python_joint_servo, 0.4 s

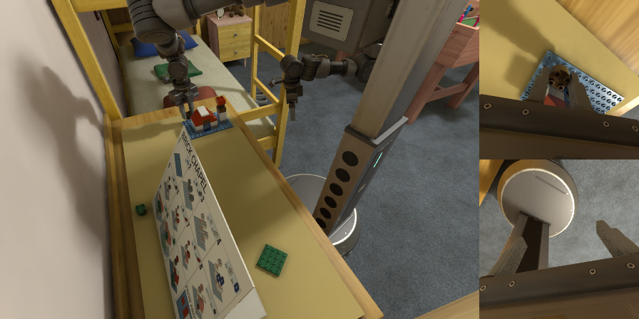R joints -2 -4 -53 97 -9 -110 20, 231 16 21, -11 -14 -98, 67 -74 3, 110. L joints 70 50 -109 85 -55 -10 -49, 468 418 56, 0 0 -100, 11 -99 0, 30. Torso joints 856. Base. Camera -339 788 665, 54 -43 -72, -64 -77 -1
right.servo_j([-0.030, -0.068, -0.927, 1.698, -0.162, -1.919, 0.354])
right.gripper.move(0.110)
left.servo_j([1.215, 0.870, -1.900, 1.488, -0.952, -0.176, -0.858])
left.gripper.move(0.030)
torso.move(0.856)
base.move(0.000, 0.000, 0.000)

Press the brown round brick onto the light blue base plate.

left.servo_j([1.185, 0.856, -1.902, 1.455, -0.920, -0.180, -0.876])
left.gripper.move(0.000)
